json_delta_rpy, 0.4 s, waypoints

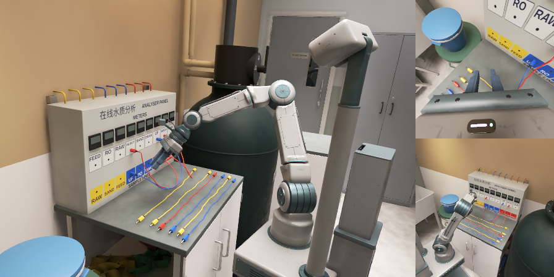R 543 234 190, 34 54 -77, 86 -52 1, 25. Base. Camera -225 942 605, 57 -77 -28, -79 -61 7

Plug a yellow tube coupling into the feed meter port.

{"arm": {"position": {"x": -37.2, "y": 33.8, "z": -36.7}, "rotation": {"roll": 0.0, "pitch": 0.3, "yaw": 26.3}}, "base": {"forward": -0.1, "left": 0.0, "turn_left": 0.0}}
